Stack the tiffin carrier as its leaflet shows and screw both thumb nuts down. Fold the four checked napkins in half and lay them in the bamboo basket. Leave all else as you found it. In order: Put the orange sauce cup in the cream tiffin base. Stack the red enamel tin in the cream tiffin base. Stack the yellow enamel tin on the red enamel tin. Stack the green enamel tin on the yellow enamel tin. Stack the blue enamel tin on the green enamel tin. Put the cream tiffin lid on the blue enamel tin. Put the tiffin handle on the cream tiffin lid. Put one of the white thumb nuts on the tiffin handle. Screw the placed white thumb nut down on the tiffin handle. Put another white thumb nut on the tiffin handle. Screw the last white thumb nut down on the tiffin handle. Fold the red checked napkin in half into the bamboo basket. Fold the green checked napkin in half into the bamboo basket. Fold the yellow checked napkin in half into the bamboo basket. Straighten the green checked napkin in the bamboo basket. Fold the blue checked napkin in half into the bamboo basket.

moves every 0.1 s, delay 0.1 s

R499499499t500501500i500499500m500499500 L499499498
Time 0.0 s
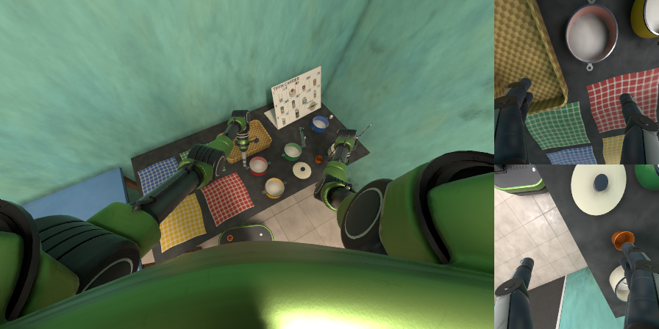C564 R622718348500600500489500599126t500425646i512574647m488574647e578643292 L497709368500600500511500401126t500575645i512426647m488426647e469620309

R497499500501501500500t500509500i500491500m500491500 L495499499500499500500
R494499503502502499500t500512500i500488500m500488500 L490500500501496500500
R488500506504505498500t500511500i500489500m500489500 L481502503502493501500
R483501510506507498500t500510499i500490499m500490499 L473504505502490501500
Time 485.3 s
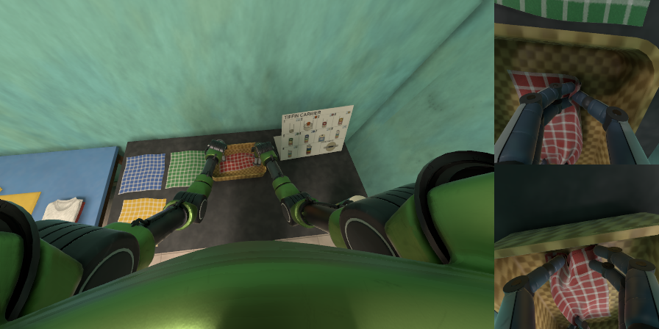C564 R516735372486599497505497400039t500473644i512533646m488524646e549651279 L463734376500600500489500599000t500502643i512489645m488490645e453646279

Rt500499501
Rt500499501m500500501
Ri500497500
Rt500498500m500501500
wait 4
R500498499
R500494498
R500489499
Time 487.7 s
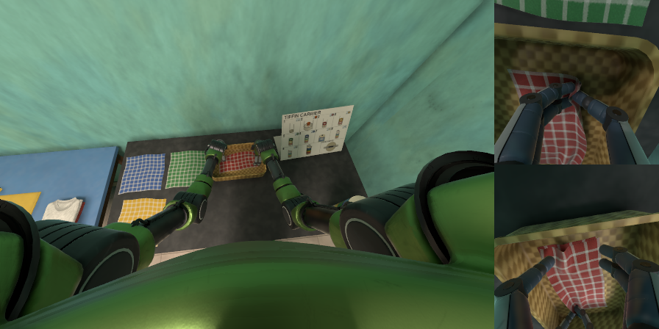C564 R515728372487599497506498400058t500463645i512538646m488537646e549651276 L463734376500600500489500599000t500502643i512489645m488490645e453646278

R492499492501498495500t500512500i500488500m500488500
R490499490501498494500t500512500i500488500m500488500
R489499489502498493500t500512500i500488500m500488500
R490499490502498493500t500511500i500488500m500488500
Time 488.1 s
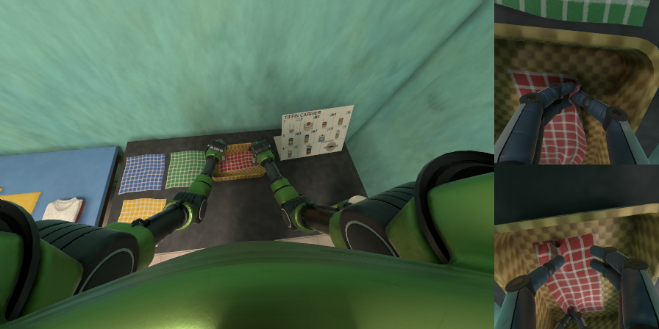C564 R513728369494600498508499400030t500477645i512524647m488524646e548652274 L463734376500600500489500599000t500502643i512489645m488490645e453646278

R492499492502498494500t500502500i500498500m500498500
R493499494501498496500t500510497i500492498m500492498
R496499495t500501500i500499500m500499500
R497499497t500510497i500492498m500492498
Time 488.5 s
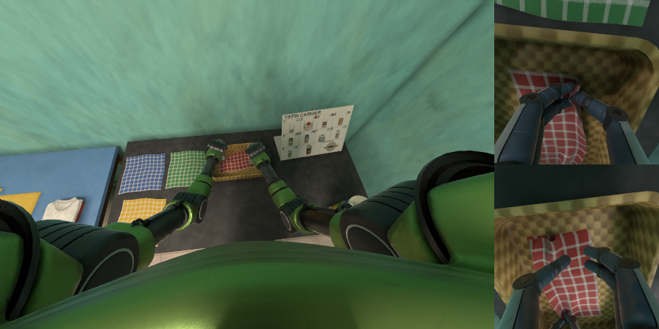C564 R511728367499600500510500401014t500485644i512516646m488516646e547652273 L463734376500600500489500599000t500502643i512489645m488490645e453646278

R499499498500500499500t500499502i500499501m500499501
Rt500504499i500496499m500497499
Rt500510496i500491497m500492497
Rt500497501i500501501m500501501
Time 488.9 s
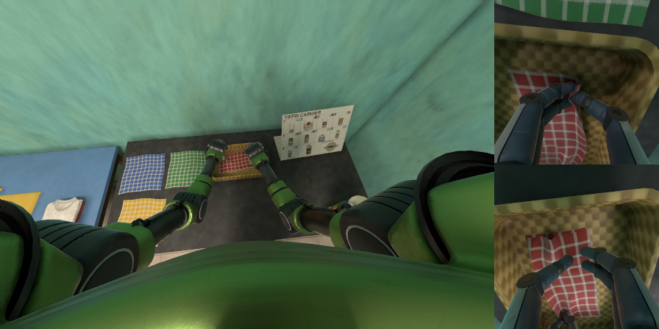C564 R510728367500600500510500401004t500490643i512511645m488512645e547652273 L463734376500600500489500599000t500502643i512489645m488490645e453646278

hold
Rt500492503i500505502
hold
hold
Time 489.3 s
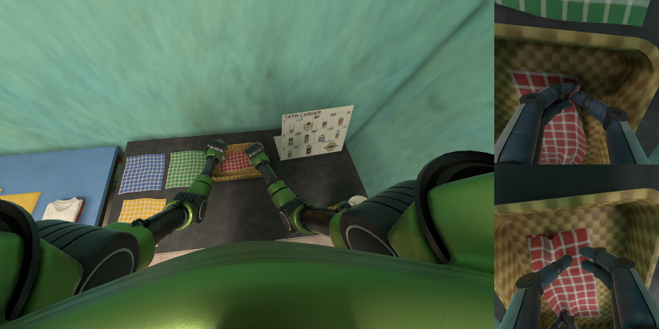C564 R510728367500600500510500401013t500485645i512514646m488514647e547652273 L463734376500600500489500599000t500502643i512489645m488490645e453646278

hold
Lm500507498
Lt500498499i500503499m500503499
Lt500510501i500495500m500495500
Lt500519502i500490501m500489501
Lt500520502i500488501m500488501
Lt500513501i500492501
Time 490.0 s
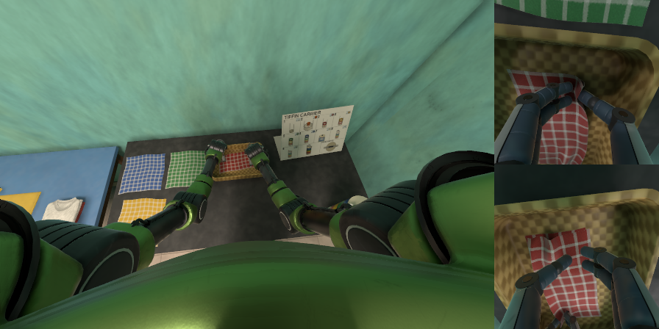C564 R510728367500600500510500401013t500485645i512514646m488514647e547652273 L463734376500600500489500599019t500518645i512482646m488482646e453646278

hold
hold
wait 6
R500497499 L500496499
R500494499 L500491500
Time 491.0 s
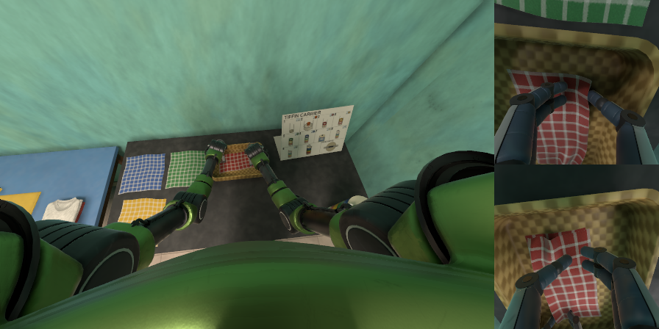C564 R510728367500600500510500401013t500485645i512514646m488514647e547652273 L463734376500600500489500599028t500524645i512478646m488478646e453646278

R501491500 L500486501
R501488500 L500481501
R502484500 L501475499
R502481501 L501471498
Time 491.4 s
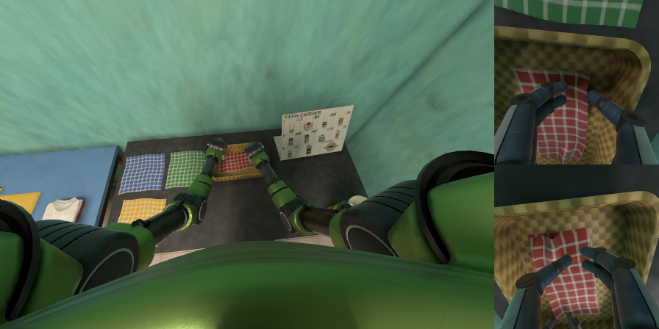C564 R510725367500600500510500401013t500485645i512514646m488514647e548652272 L463729376500600500489500599028t500524645i512478646m488478646e452647277

R503480502 L502469494
R503479503 L502469491
R504480504 L502472486
R505480505 L503475482
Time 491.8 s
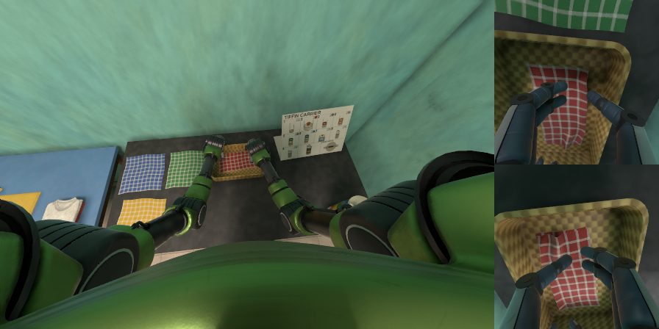C564 R511719368500600500510500401013t500485645i512514646m488514647e548652272 L464720375500600500489500599028t500524645i512478646m488478646e452649272

R505482505 L503480479
R504484505 L503484479
R504488503 L502488483
R503490503 L502492486
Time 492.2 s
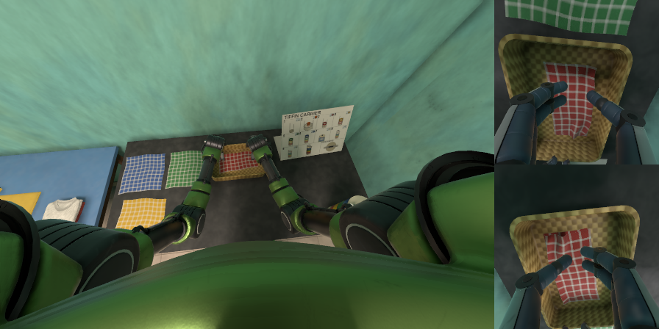C564 R513714370500600500510500401013t500485645i512514646m488514647e548652273 L465713368500600500489500599028t500524645i512478646m488478646e451651265

L501495492
hold
hold
hold
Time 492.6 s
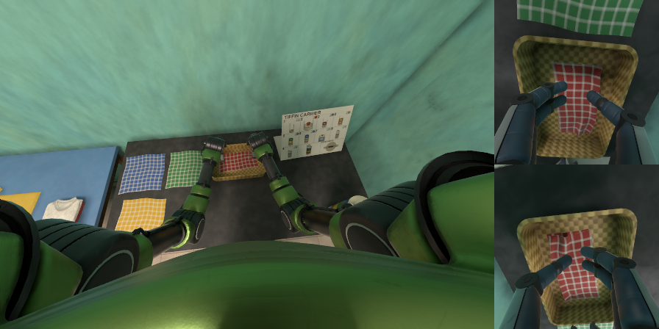C564 R513712371500600500510500401013t500485645i512514646m488514647e548652273 L465712366500600500489500599028t500524645i512478646m488478646e451652263

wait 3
L500499499
hold
hold
B500505500
B500514500
B500525500
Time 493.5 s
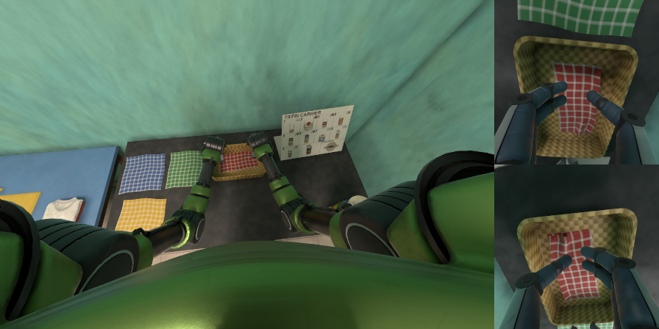C564 R513712371500600500510500401013t500485645i512514646m488514647e545652273 L464712366500600500489500599028t500524645i512478646m488478646e448652263

B500534500
B500543500
B500551500
B500557499
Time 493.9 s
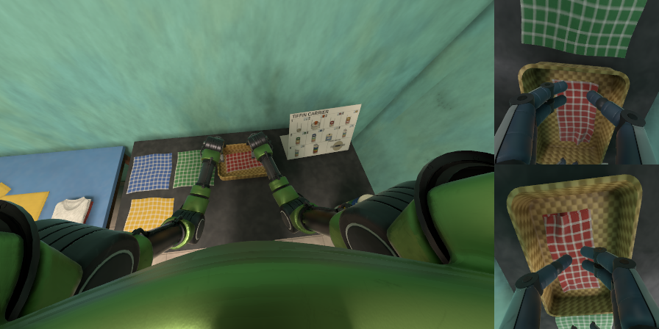C564 R512712371500600500510500401013t500485645i512514646m488514647e544652273 L464712366500600500489500599028t500524645i512478646m488478646e447652263

B500561499
B500563500
B501563500
B501562500
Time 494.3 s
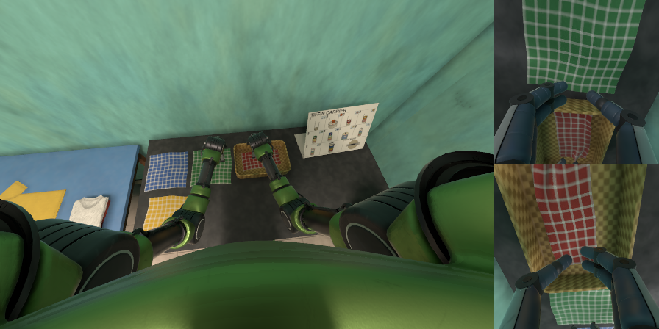C564 R513712371500600500510500401013t500485645i512514646m488514647e545652273 L465712366500600500489500599028t500524645i512478646m488478646e448652263

B500559500
B500554500
B500547499
B500539499
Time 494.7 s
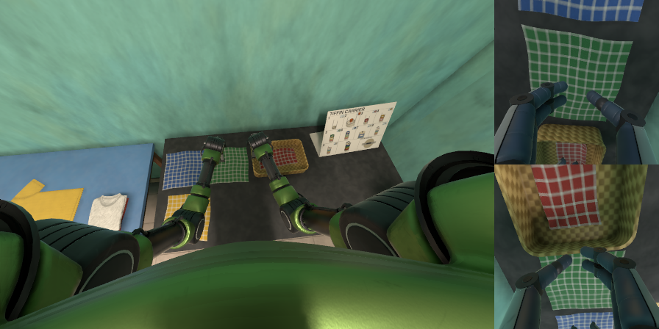C564 R514712371501600500510500401013t500485645i512514646m488514647e547652273 L465712366500600500489500599028t500524645i512478646m488478646e450652263

B500529500
B500519500
B500509500
hold
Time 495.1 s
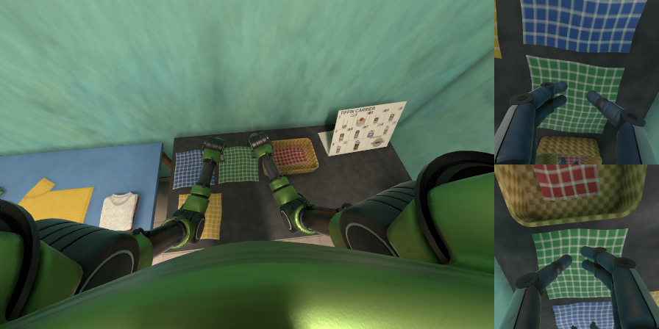C564 R515712371501600500510500401013t500485645i512514646m488514647e550652273 L466712366500600500490500599028t500524645i512478646m488478646e453652263

hold
hold
hold
hold
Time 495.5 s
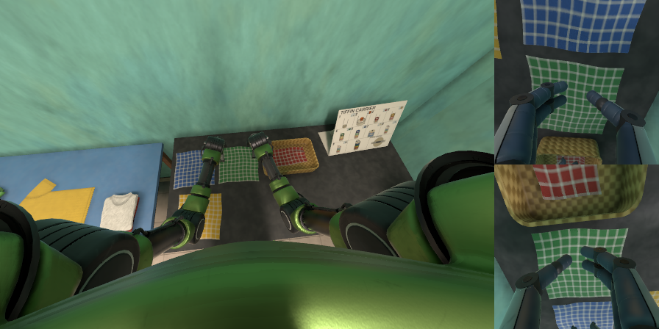C564 R513712371500600500510500401013t500485645i512514646m488514647e547652273 L464712366500600500489500599028t500524645i512478646m488478646e450652263

hold
hold
hold
hold
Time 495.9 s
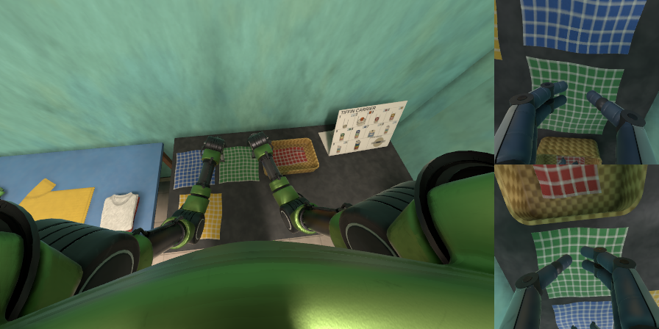C564 R514712371500600500510500401013t500485645i512514646m488514647e548652273 L465712366500600500489500599028t500524645i512478646m488478646e451652263

hold
R500501499t500498500i500502500m500502500 L500501499t500502500i500497500m500497500
R500503498t500489500i500511500m500510500 L500503499t500511500i500489500m500489500
R500507498t500481500i500519500m500518500 L500506499t500519500i500481500m500481500
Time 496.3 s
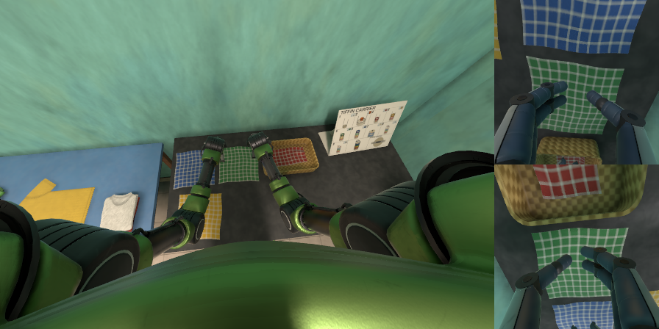C564 R513712371500600500510500401015t500483645i512515646m488516647e548652273 L465712366500600500489500599031t500525645i512477646m488477646e451652263

R500509497500501500500t500476500i500525500m500524500 L500509499500501500500t500517500i500482500m500482500
R500512497t500481500i500520500m500520500 L500513498t500511500
R501515497 L500515498500502500500
R501518496500502500500 L500518498
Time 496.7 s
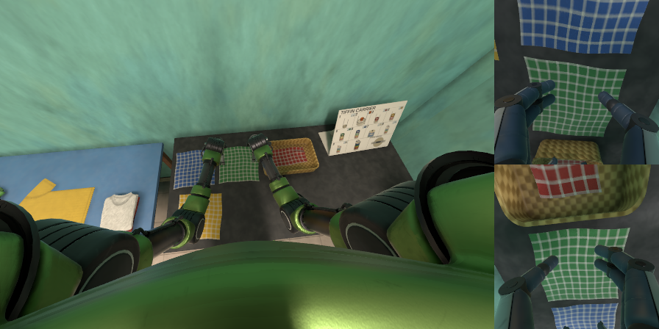C564 R513715370500600500510500400064t500459646i512540647m488539647e548652273 L465715366500600500490500600068t500543645i512458647m488458646e451652263

R501521496 L500521499500502500500
R500523496501502500500 L500523499
R500524496 L500524499501502500500
R500524496 L500524498
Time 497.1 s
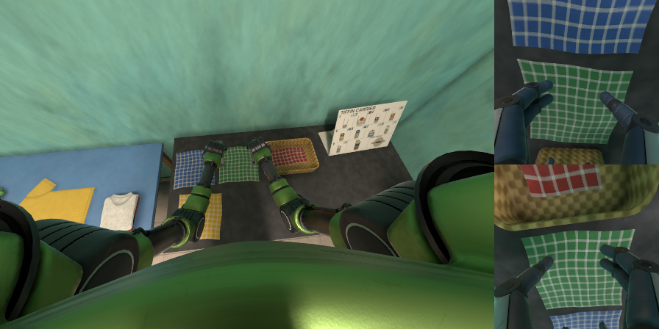C564 R514722369500600500508500400069t500456645i512543647m488542647e548652273 L465723366500600499492501600070t500544645i512457646m488457646e451651265

R500523497500501500500 L500523498
R500521498 L500521498
R501519498 L500519498
R501516499 L500516499
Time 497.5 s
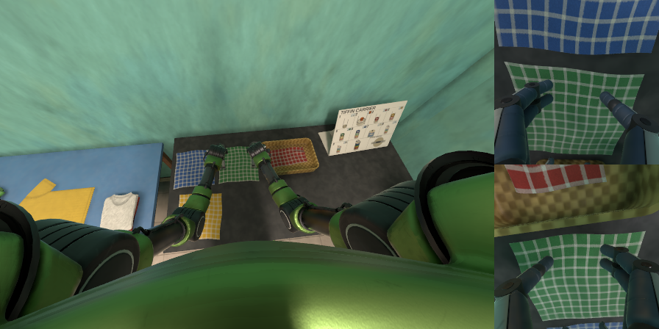C564 R514730369500600500507500400070t500456645i512543647m488542647e547651274 L465730365500600500493500600070t500544645i512457646m488457646e451651266

R501513499 L500513499
R500510499 L500510499
R500507499 L500507499
R500504499 L500504499
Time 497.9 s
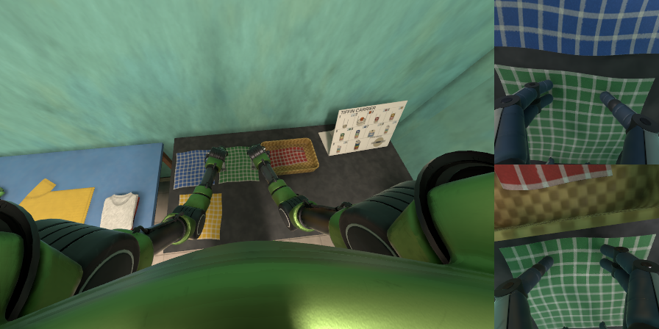C564 R514735368500600500507500400070t500456645i512543647m488542647e547651275 L465735365500600500493500600070t500544645i512457646m488457646e452651267

hold
hold
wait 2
R500501499 L500501499
R500502499 L500502499
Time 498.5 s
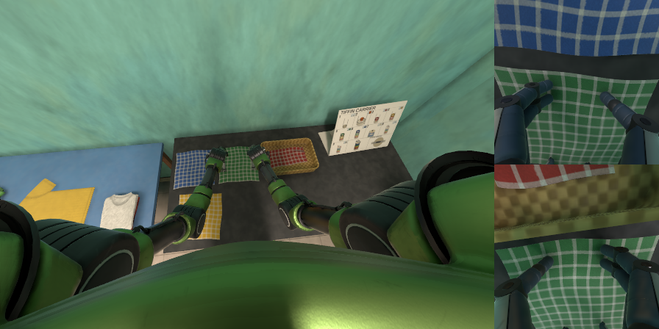C564 R514736369500600500507500400070t500456645i512543647m488542647e547651276 L465736365500600500493500600070t500544645i512457646m488457646e452650267

R500503499 L500503499
R500503499 L500503500
R500504499 L500504499
R500503499 L500504499
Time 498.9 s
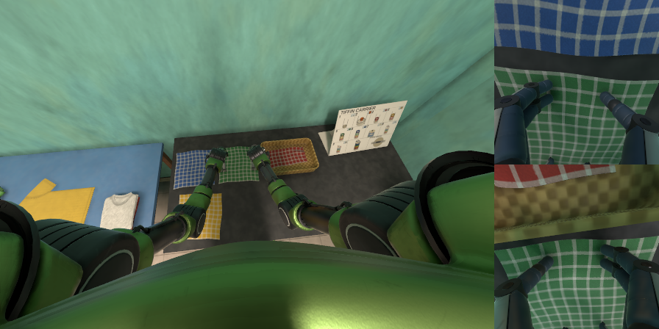C564 R514736369500600500507500400070t500456645i512543647m488543647e546651277 L465736366500600500493500600070t500544645i512456646m488457646e452650268

hold
R500502499 L500503499i500501501m500500501
hold
Lm500501501
Rt500499500
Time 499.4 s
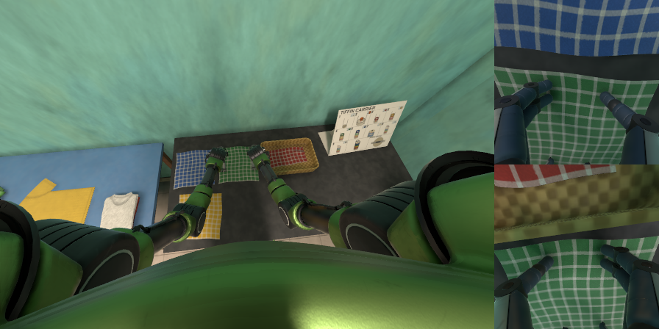C564 R514736369500600499507499400070t500456645i512543646m488543646e546651277 L465736366500600500494500600070t500544645i512456646m488457646e452650269

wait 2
Rt500508500i500491500m500492500 Lt500491500i500509500m500509500
Rt500512500i500488500m500488500 Lt500488500i500512500m500512500
Rt500512500i500488500m500488500 L500502499t500488500
Rt500512500i500488500m500488500 L500502499t500488500i500499500m500499500
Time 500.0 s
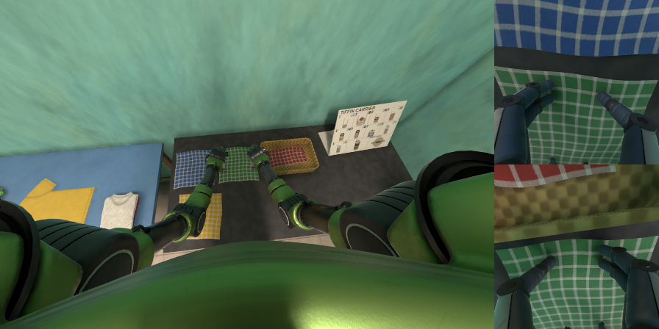C564 R514736369500600500507500400055t500465646i512536647m488536647e546651277 L465736366500600499493501600057t500536645i512461647m488461647e452650269

Rt500512500i500488500m500488500 Lt500488500
Rt500512500i500488500m500488500 Lt500488500
Rt500506500i500488500m500487500 Lt500498499i500504500m500504500
Rt500503499i500498499m500497499 L500503497t500495498i500510499m500510499
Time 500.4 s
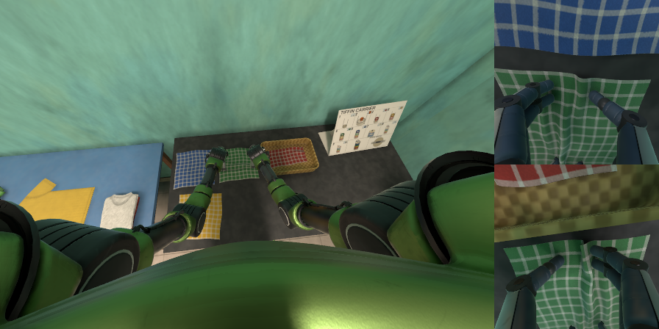C564 R514736369500600500507500400035t500475646i512524647m488529647e546651277 L465736366500600500493500600050t500526646i512458647m488459647e452650268

Rt500508497i500495498m500492498 Lt500491496i500515498m500515498
Rt500513496i500493498m500489497 Lt500490497i500514499m500514499
Rt500513496i500492498m500488497 Lt500492498i500512499m500512499
Lt500494499i500509499m500512499
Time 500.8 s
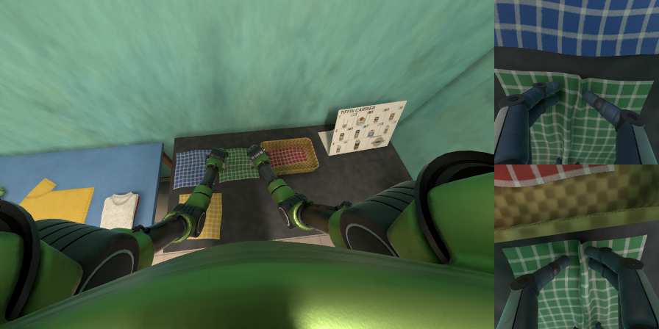C564 R514737369500600500507500400016t500486642i512518645m488520645e546651277 L465736366500600499493501600030t500517642i512472645m488467646e452650269

Rt500506499i500494499m500493499 Lt500494499i500507499m500513499
R500499499t500493504i500504502m500504503 L500500500500500500500i500505499
Rt500497502i500500501m500502501 Lt500496500i500505500m500513499
Rt500503500i500496500m500497500 Lt500496500i500504500m500511499
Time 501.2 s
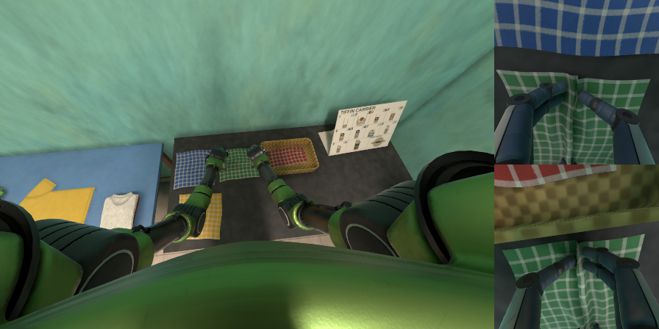C564 R514736369500600500507500400014t500486644i512516645m488516645e546651276 L465736365500600499494501600016t500511641i512479644m488477645e452650269

Rt500509496i500493498m500494498 L500499499t500496500i500505500m500508499
R500500499t500508497m500494498 Lt500495499i500505499m500507499
Rt500489503i500506502m500505502 Lt500497500i500503500
Ri500508503 Lt500500501m500501500
